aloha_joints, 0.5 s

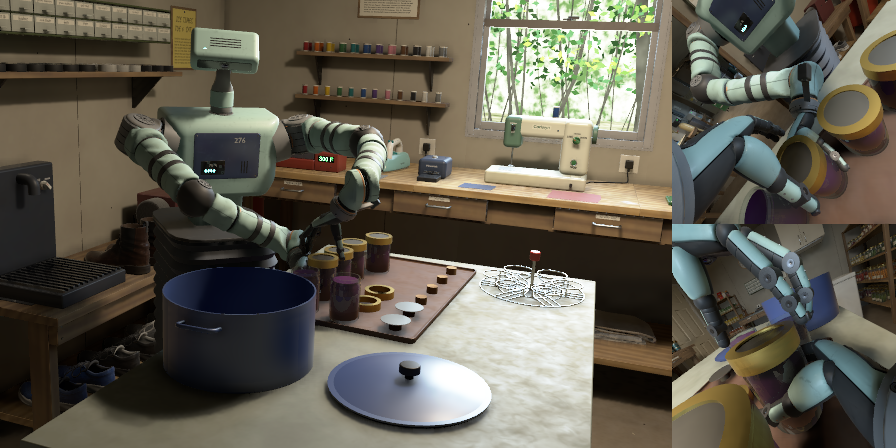R joints 80 1 -100 73 40 -114 -127, 540 116 44, 80 50 -34, 53 -85 0, 58, tips 12 1 105, 20 70 105, 5 73 106. L joints 96 36 -94 54 -75 109 32, 531 112 121, -1 0 -100, 80 60 0, 81, tips 13 10 103, 20 -88 104, 5 -90 105. Torso joints 239. Base. Camera 2020 -573 571, -88 42 -23, 42 91 5
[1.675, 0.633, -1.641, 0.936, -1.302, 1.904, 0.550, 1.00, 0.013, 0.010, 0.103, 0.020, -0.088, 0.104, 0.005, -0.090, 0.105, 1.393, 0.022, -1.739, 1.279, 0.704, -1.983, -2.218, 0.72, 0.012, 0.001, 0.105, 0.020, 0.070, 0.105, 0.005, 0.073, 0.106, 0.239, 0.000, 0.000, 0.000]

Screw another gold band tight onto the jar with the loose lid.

[1.658, 0.629, -1.641, 0.936, -1.303, 1.887, 0.550, 0.95, 0.012, 0.005, 0.104, 0.020, -0.080, 0.105, 0.005, -0.084, 0.105, 1.394, 0.022, -1.738, 1.278, 0.704, -1.980, -2.218, 0.53, 0.014, 0.021, 0.106, 0.019, 0.058, 0.104, 0.005, 0.058, 0.103, 0.239, 0.000, 0.000, 0.000]
